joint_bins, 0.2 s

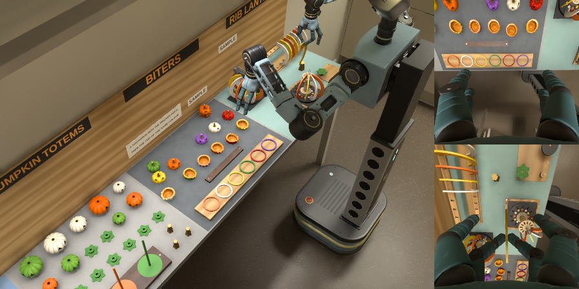R joints 104 39 -95 108 101 -90 -115, 436 -115 266, 1 -2 -100, -100 -6 -1, 87, tips 19 -52 131, 19 51 131, -19 8 130, -19 -8 129. L joints -63 83 90 112 98 -116 107, 338 458 340, 0 0 -100, 0 -100 0, 112, tips 19 66 131, 19 -66 131, -19 -66 131, -19 66 131. Torso joints 739. Base. Camera -385 1499 1514, 44 -50 -75, -76 -64 -2

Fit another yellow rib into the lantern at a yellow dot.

119 133 122 146 116 138 95 198 128 128 128 128 128 128 128 128 128 128 128 128 128 128 128 128 128 128 128 255 128 128 128 128 128 128 128 128 128 128 128 128 128 128 128 128
